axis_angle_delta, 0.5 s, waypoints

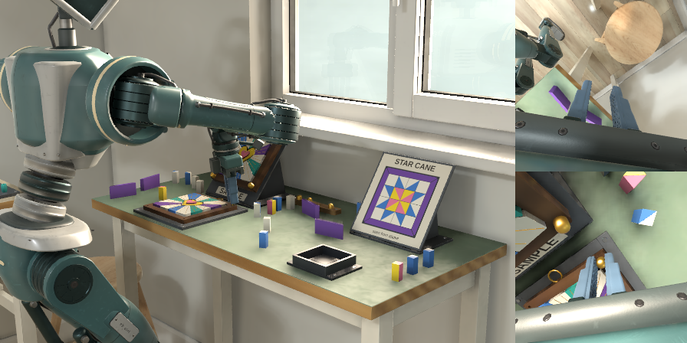R 420 -83 38, 9 -5 -99, -39 -92 1, 13. L 289 398 155, 0 -1 -100, 80 60 0, 28. Base. Camera -763 -1481 572, 65 72 -25, 74 -68 -2

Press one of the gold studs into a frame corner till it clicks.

right position: 0.0 0.0 0.4; rotation: 0.42 0.90 0.07 0.3; gripper: 0.0
left position: 0.1 0.0 0.0; rotation: 0.04 1.00 -0.04 0.1
base: 0.0 0.0 0.0
